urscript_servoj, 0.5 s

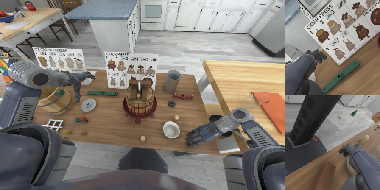R joints 100 64 -106 100 96 -93 -111, 248 -326 61, 0 0 -100, -42 91 0, 96, tips 15 -36 106, 21 130 107, 4 131 108, -13 131 104, -30 123 86. L joints 88 64 -65 121 67 -88 15, 402 335 264, 0 0 -100, -100 9 0, 96, tips 15 34 109, 21 -126 109, 4 -128 111, -13 -128 107, -30 -122 87. Torso joints 560. Base. Head 5 54. Camera 104 6 671, 58 5 -81, 9 -100 0
servoj([1.7408, 1.1099, -1.8587, 1.7387, 1.6705, -1.6179, -1.9364]) # right
rq_move(0) # right
set_thumb([0.015, -0.036, 0.106]) # right
set_index([0.021, 0.130, 0.107]) # right
set_middle([0.004, 0.131, 0.108]) # right
set_ring([-0.013, 0.131, 0.104]) # right
set_little([-0.030, 0.123, 0.086]) # right
servoj([1.5415, 1.1207, -1.1317, 2.1160, 1.1717, -1.5356, 0.2655]) # left
rq_move(0) # left
set_thumb([0.015, 0.034, 0.109]) # left
set_index([0.021, -0.126, 0.109]) # left
set_middle([0.004, -0.128, 0.111]) # left
set_ring([-0.013, -0.128, 0.107]) # left
set_little([-0.030, -0.122, 0.087]) # left
set_torso([0.560])
set_base([0.000, 0.000, 0.0000])
set_head([0.0876, 0.9497])

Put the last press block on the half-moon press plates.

servoj([1.7387, 1.0484, -1.9174, 1.6582, 1.6042, -1.5701, -1.9993]) # right
set_thumb([0.015, -0.025, 0.117]) # right
set_index([0.021, 0.117, 0.118]) # right
set_middle([0.004, 0.118, 0.119]) # right
set_ring([-0.013, 0.118, 0.115]) # right
set_little([-0.029, 0.110, 0.098]) # right
set_thumb([0.015, 0.034, 0.108]) # left
set_little([-0.030, -0.123, 0.087]) # left
set_base([0.000, 0.000, 0.0001])
set_head([0.0855, 0.9497])
